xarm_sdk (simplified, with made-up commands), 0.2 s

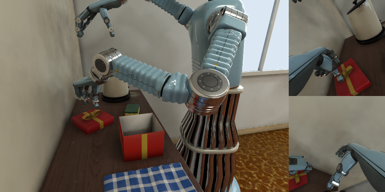R 558 88 1106, 0 0 -100, 100 0 0, 108, tips 16 23 126, 25 155 127, 7 155 127, -11 156 122, -28 156 103. L 576 195 843, -1 0 -100, -75 66 1, 60, tips 16 -50 128, 26 -127 127, 7 -127 127, -9 -63 72, -20 -60 63. Camera 359 820 1112, 0 -93 -36, -100 0 0
right.set_servo_cartesian([558.1, 87.9, 1106.2, -180.0, 0.0, 90.0])
right.set_gripper_position(850)
right.move_thumb(16.1, 22.8, 126.3)
right.move_index(24.9, 155.3, 127.3)
right.move_middle(6.5, 155.1, 127.3)
right.move_ring(-11.4, 155.8, 122.5)
right.move_little(-28.0, 155.9, 103.0)
left.set_servo_cartesian([575.8, 195.4, 843.3, 179.6, -0.1, -131.6])
left.set_gripper_position(475)
left.move_thumb(16.0, -50.3, 127.9)
left.move_index(25.8, -127.1, 127.4)
left.move_middle(7.0, -127.1, 127.4)
left.move_ring(-9.1, -63.4, 71.6)
left.move_little(-20.4, -60.4, 62.7)

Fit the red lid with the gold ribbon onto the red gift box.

right.set_servo_cartesian([557.7, 88.0, 1106.4, -180.0, 0.0, 90.0])
left.set_servo_cartesian([578.9, 191.8, 836.1, 180.1, 0.0, -132.0])
left.set_gripper_position(477)
left.move_thumb(16.4, -50.5, 127.9)
left.move_index(25.8, -126.7, 127.4)
left.move_middle(6.9, -127.0, 127.4)
left.move_ring(-9.2, -63.4, 71.5)
left.move_little(-20.5, -60.5, 62.6)
